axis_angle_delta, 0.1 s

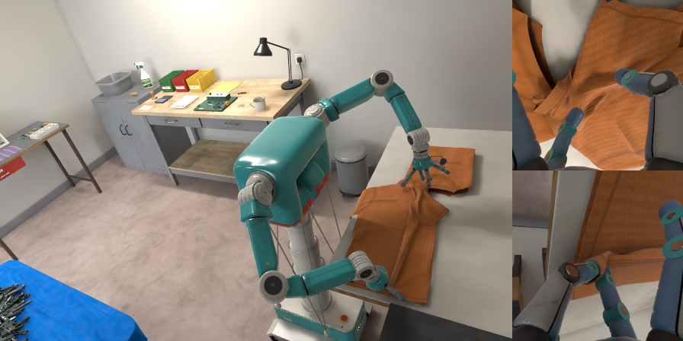R 457 -226 845, 22 41 -88, 41 78 47, 0, tips 0 -2 123, 75 0 122, 0 4 127, -75 0 122. L 493 305 923, 16 -8 -98, 52 -84 15, 48, tips 0 31 123, 96 0 108, 0 -31 123, -96 0 108. Base. Camera 729 -1076 2000, -54 65 -54, 84 49 -23

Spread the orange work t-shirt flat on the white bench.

right position: 0.0 0.0 0.0; thumb: 0.0 3.0 -2.7; index: 0.1 0.0 0.0; middle: 0.0 -4.9 -4.8; ring: 0.0 0.0 0.0
left position: 1.3 -1.4 -0.1; rotation: 0.00 0.19 0.98 8.1; thumb: 0.0 0.0 0.0; index: 0.0 0.0 0.0; middle: 0.0 0.0 0.0; ring: 0.0 0.0 0.0
base: 0.0 0.0 0.0
